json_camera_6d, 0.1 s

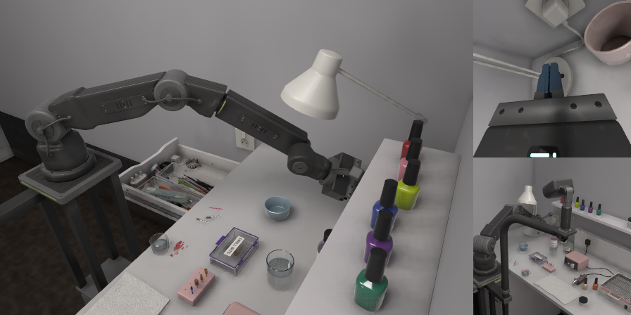R 312 74 823, 92 38 14, -33 90 -30, 0. Camera 670, -5 -84 -54
{"arm": {"position": [0.312, 0.074, 0.823], "rotation": [0.236, -0.232, -0.944, -0.327, 0.896, -0.302], "gripper": 0.000}}

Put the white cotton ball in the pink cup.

{"arm": {"position": [0.319, 0.099, 0.790], "rotation": [0.280, -0.397, -0.874, -0.306, 0.826, -0.473], "gripper": 0.002}}
